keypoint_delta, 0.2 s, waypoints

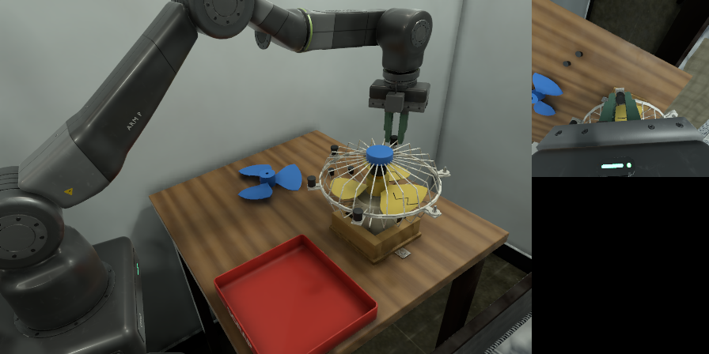R 243 397 715, 0 100 0, 87 0 -49, 16. Camera 571, -6 55 83, 99 11 0

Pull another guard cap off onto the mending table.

R490468505515500495486500506
